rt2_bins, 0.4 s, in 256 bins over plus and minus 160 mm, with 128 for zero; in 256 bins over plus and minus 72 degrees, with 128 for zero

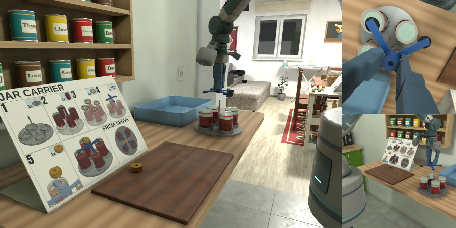R 486 -390 202, 0 1 -100, 17 99 1, 27. Base. Camera 346 700 361, 29 -92 -25, -95 -30 0

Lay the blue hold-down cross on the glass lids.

0 125 115 124 128 128 129 215 128 128 128
